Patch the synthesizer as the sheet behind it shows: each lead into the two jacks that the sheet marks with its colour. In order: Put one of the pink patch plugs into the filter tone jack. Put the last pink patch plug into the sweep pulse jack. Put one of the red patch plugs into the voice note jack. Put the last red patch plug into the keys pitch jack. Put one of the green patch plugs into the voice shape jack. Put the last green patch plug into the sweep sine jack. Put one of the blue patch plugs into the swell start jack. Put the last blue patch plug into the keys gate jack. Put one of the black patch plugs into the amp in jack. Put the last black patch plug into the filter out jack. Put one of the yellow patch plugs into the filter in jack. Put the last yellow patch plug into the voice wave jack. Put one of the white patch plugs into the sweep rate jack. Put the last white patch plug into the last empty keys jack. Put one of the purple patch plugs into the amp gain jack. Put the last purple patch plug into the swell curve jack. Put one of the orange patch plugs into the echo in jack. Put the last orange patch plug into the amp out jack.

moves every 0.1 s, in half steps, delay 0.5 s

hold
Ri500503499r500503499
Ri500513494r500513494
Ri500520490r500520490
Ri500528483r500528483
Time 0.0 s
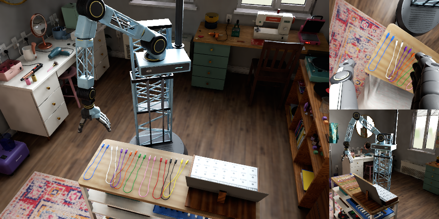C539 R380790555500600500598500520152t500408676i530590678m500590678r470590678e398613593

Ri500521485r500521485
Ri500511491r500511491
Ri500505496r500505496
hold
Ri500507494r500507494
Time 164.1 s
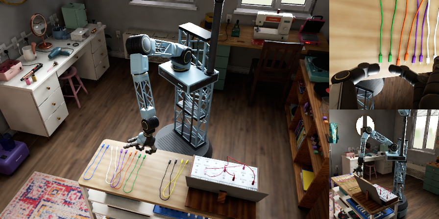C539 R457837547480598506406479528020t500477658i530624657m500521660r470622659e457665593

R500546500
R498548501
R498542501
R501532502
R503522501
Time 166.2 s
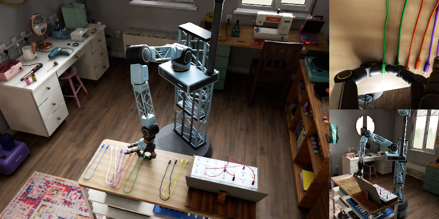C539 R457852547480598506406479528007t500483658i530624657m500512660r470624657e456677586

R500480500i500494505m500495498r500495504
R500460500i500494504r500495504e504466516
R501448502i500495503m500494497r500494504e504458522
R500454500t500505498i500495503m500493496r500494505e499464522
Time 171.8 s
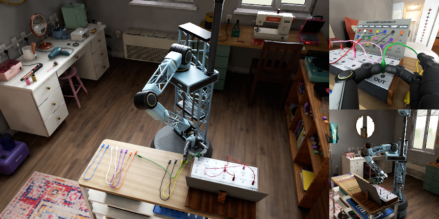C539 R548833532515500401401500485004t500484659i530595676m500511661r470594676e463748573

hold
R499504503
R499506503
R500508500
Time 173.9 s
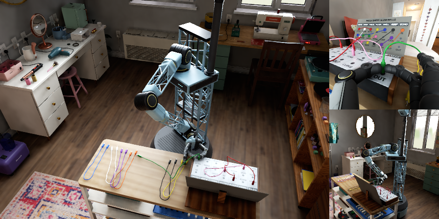C539 R548836532514500401401500486005t500483659i530595676m500511661r470594676e464750573

Rt500497499i500523486r500520488
Ri500515490r500519488
Ri500510491r500513491
Ri500505496r500508494
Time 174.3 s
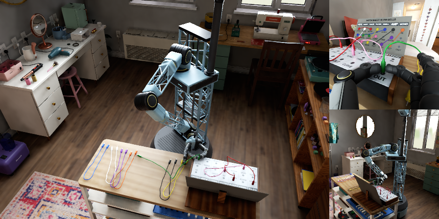C539 R548836531514500401401500486012t500480659i530597675m500515661r470596675e464751573

R500500500504500501500i500505496r500504497
R500498500509500501500t500501500
R500498500520500503500i500504496
R499498498532500506500
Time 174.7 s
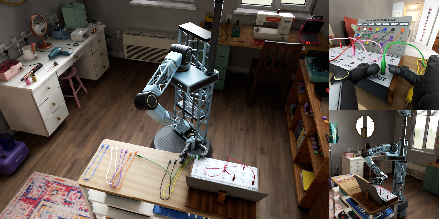C539 R548836531514500401401500486020t500477658i530618663m500520660r470618662e464751573

R499496498541502507500i500502498r500502498
R501496497545502507500e486406497
R501496497548502508500
R501496497548502508500
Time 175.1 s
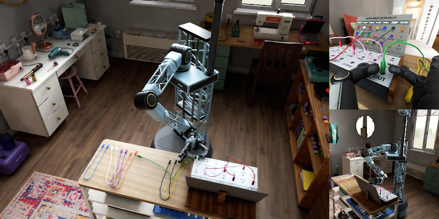C539 R548836531514505401401500486020t500477658i530622659m500521660r470623658e463749573

R499496498548500508500r500503497
R499496498548500508500
R501496497550502508500
R501496496550502508500
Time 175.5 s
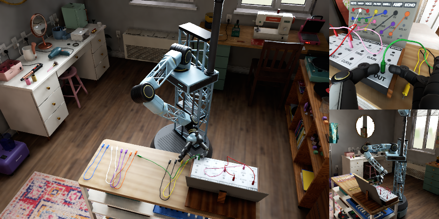C539 R548836531512534407401499487020t500477657i530625657m500521660r470623659e460734573

R501496496548500508500
R501496497544500510500
R501496497541500509500
R501498496537500508500e588406496
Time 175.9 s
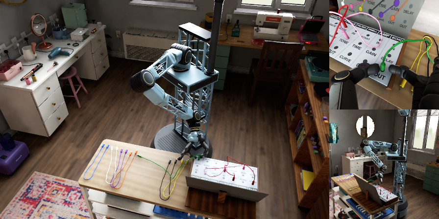C539 R548836531508564424401498487020t500477657i530625657m500521660r470622659e460713573

R499498496534500507500
R501496496530500506500
R498496494528500507500
R498498494525500506500e544476499
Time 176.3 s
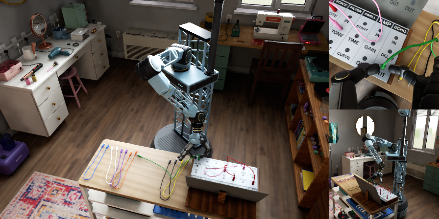C539 R548836531503585448401496488020t500477657i530625657m500521660r470622659e470691573

R501498496525500506500e507506495
R497502497528500507500e471536491
R497500497530500506500e458552489
R500500500527500505500
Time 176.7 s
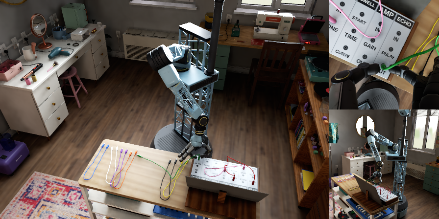C539 R548836531499596471401495487020t500477657i530625657m500521660r470622659e490672573

R500500500518500502500
R501500502509500501500
R499500503503500501500
R498500501
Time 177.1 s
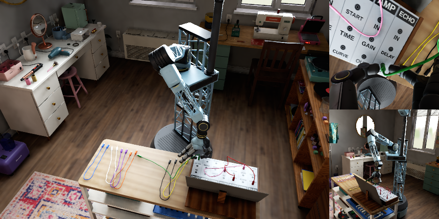C539 R548836531495599491401494486020t500477657i530625657m500521660r470622659e487677571

hold
hold
hold
hold
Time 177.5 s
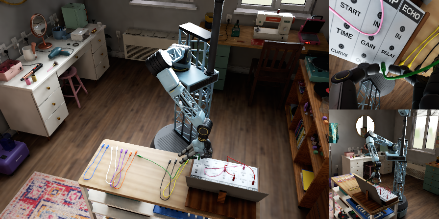C539 R548836531494600499401494485020t500477657i530625657m500521660r470622659e485681570

hold
R500502500
Rt500501500m500498500r500502498
Rt500505500m500495500
Rm500495500
Rm500495500r500503497
Rt500503500m500495500
Rt500498500m500495500
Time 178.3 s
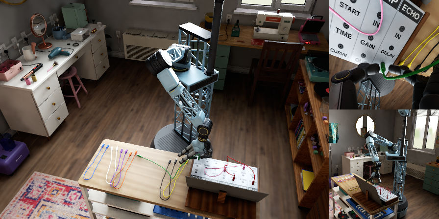C539 R548836531494600499401494485020t500477657i530625657m500521660r470622659e485681570

Rt500502499i500499501m500494497r500503497
Rt500511494i500494505m500482489r500500499
Rt500519489i500493506m500473480r500497503
Rt500521487i500492506m500470478r500494505
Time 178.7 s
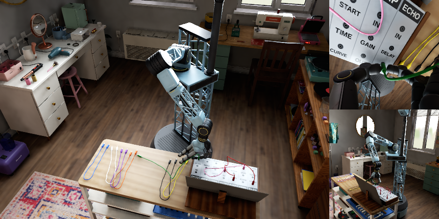C539 R548836531494600499401494485011t500481658i530625657m500516660r470621660e485681570

Ri500492506r500494505
R498496501i500492506r500493505
R498492501i500492505
R498486501t500520487i500492505m500470478r500496503
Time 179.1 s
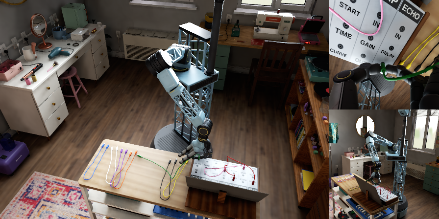C539 R548836531494600499401494485007t500482657i530623658m500512660r470620662e485681570

R498480501t500521487i500492505r500495503
R498480501i500492505r500497502
R501478502i500492505
R503460501i500493504m500469478r500498501
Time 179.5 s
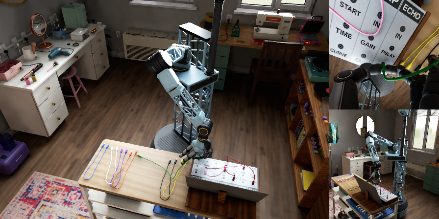C539 R548836531494600499401494485005t500483657i530612667m500512659r470611668e485681570

R502438499
R500422500500498500500
R502416499500494500500i500499500r500498501
R514424493500488500500
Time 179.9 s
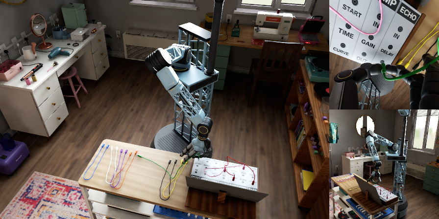C539 R547832531494600499401494485005t500483657i530602673m500512659r470607671e484678572

R534440482500480500500i500499500r500497501
R562464465500476500500
R589484453497472499500i500498501r500497501
R604496446497472499500r500495502e566536459
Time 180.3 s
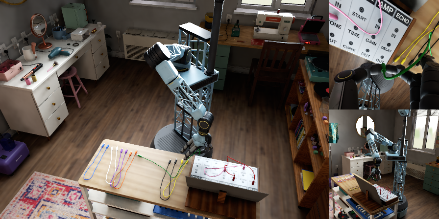C539 R548821531494600499401494485005t500483658i530597676m500512660r470604672e482671576

R607498443497472499500
R609500442497472499500m500469477r500495502
R607502443497474499500
R605502443496478499500
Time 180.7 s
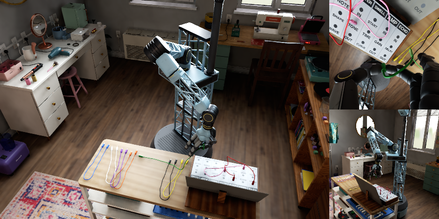C539 R555808527494600497404494472005t500484658i530596676m500512660r470601674e484666578

R598506448496484499500
R573524461497492499500
R546546475
R519564487
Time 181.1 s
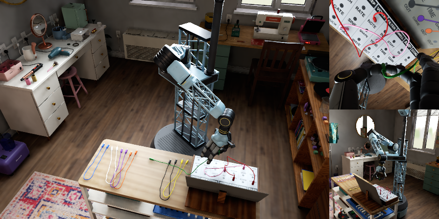C539 R578807515496600496412494453005t500484658i530594677m500512660r470596675e498675569

R505572496
R500572500
R498564501497500499500
R498542501
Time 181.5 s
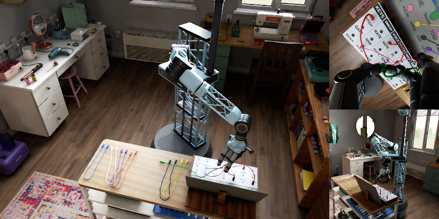C539 R598810504497600495419494442005t500484658i530594677m500512660r470594676e513687563

R499522503
R500508500
hold
hold
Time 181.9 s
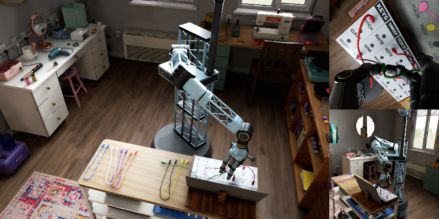C539 R601824502497600494419494442005t500484658i530594677m500512660r470594676e518697560

hold
hold
R499502503e507492502
R499506504e509494501
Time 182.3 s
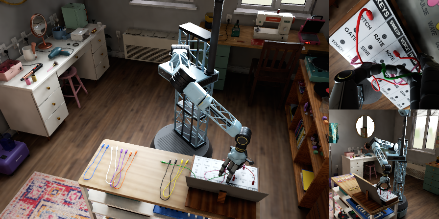C539 R601831502497600493419494442005t500484658i530594677m500512660r470594676e519701559

R502512506e506502500
R502516506499500503500e506510498
R501516504e506512498
R501512502e504508499
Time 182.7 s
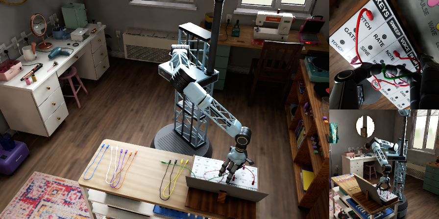C539 R601831502498600493419494442005t500484658i530594677m500512660r470594676e519701559

R501510502e502506499
R500506500e502504499
Re502504499
hold
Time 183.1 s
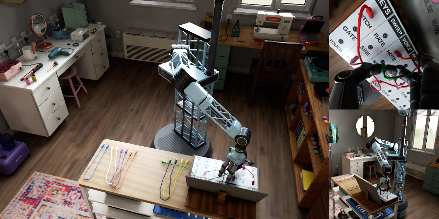C539 R601833503497600493419493442005t500484657i530594677m500512660r470594676e520701559

hold
hold
R499508503
R501512502
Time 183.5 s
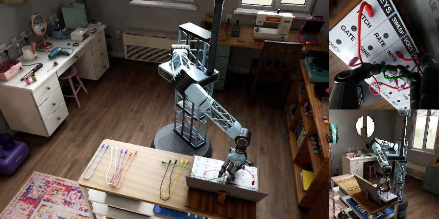C539 R601835503497600493419493442005t500484657i530594677m500512660r470594676e521703559

R501516502
R501520502
R501518502
R501520502
R501524502
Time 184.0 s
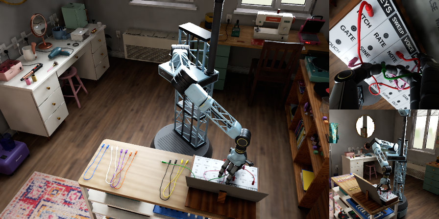C539 R601836503497600493419493442005t500484657i530594677m500512660r470594676e521703558

R501528502
R501524502
R501522502
R498516501
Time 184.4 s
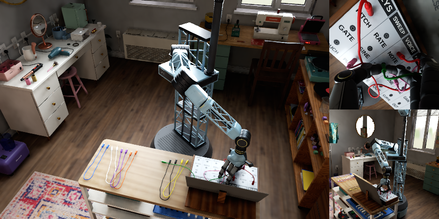C539 R601837503497600493419493442005t500484657i530594677m500513660r470594676e521704558

R498508501
R498504501
R498502501t500519488i500501499m500469478r500500501
Rt500514492i500508496m500477485r500507497
